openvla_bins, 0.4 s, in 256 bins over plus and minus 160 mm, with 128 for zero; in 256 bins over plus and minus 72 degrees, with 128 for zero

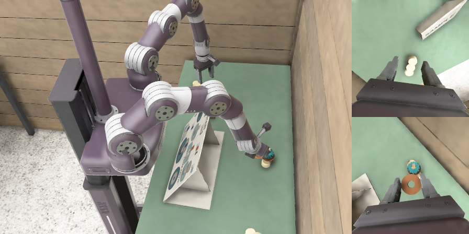R 343 134 1455, 43 22 88, 78 41 -48, 51. L 152 -200 1824, 14 71 69, -83 46 -31, 62. Base. Camera 1287, -8 -69 -72

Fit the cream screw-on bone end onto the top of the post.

128 128 128 128 128 128 112 107 128 164 131 128 132 167 128 128 128
